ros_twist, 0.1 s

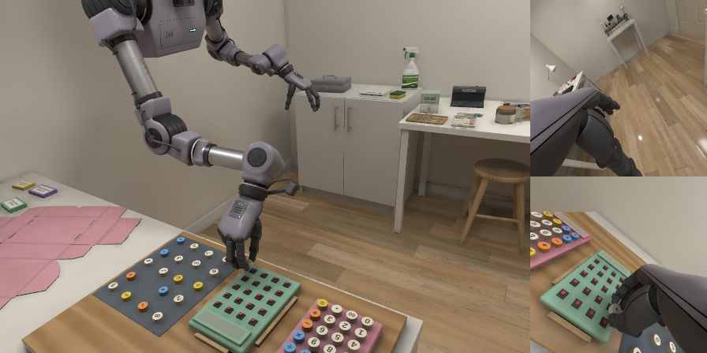R 463 -429 78, 0 0 -100, -19 -98 0, 14, tips 15 32 124, 22 61 125, 5 60 125, -12 43 56, -28 40 51. L 325 366 202, 0 0 -100, -100 0 0, 96, tips 15 12 123, 26 -105 124, 5 -106 125, -16 -106 122, -40 -102 103. Base. Camera 800 -1012 588, -39 82 -42, 91 40 -8

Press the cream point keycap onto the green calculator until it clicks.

right_twist: {linear: {x: 0.106, y: 0.047, z: -0.020}, angular: {x: -0.03, y: -0.01, z: -0.58}}
right_gripper: {position: 0.000}
right_thumb: {thumb_x: 0.000, thumb_y: 0.000, thumb_z: 0.000}
right_index: {index_x: 0.000, index_y: 0.000, index_z: 0.000}
right_middle: {middle_x: 0.000, middle_y: 0.000, middle_z: 0.000}
right_ring: {ring_x: 0.000, ring_y: 0.000, ring_z: 0.000}
right_little: {little_x: 0.000, little_y: 0.000, little_z: 0.000}
left_twist: {linear: {x: 0.000, y: 0.000, z: 0.000}, angular: {x: 0.00, y: 0.00, z: 0.00}}
left_gripper: {position: 0.096}
left_thumb: {thumb_x: 0.000, thumb_y: 0.000, thumb_z: 0.000}
left_index: {index_x: 0.000, index_y: 0.000, index_z: 0.000}
left_middle: {middle_x: 0.000, middle_y: 0.000, middle_z: 0.000}
left_ring: {ring_x: 0.000, ring_y: 0.000, ring_z: 0.000}
left_little: {little_x: 0.000, little_y: 0.000, little_z: 0.000}
cmd_vel: {linear: {x: 0.000, y: 0.000}, angular: {z: 0.00}}
